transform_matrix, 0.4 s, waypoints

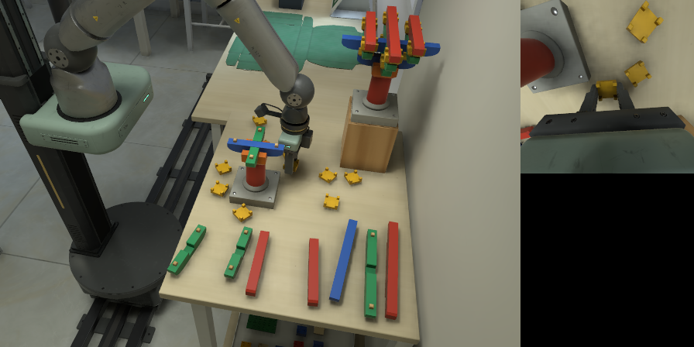R 588 -19 780, 0 0 -100, 12 99 0, 33. Base. Camera 663 -810 1524, -14 70 -70, 98 20 1
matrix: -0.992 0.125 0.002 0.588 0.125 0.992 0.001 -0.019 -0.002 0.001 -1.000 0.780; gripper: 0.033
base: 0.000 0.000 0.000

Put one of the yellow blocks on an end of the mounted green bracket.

matrix: -0.998 0.067 0.002 0.606 0.067 0.998 0.000 0.012 -0.002 0.000 -1.000 0.884; gripper: 0.023
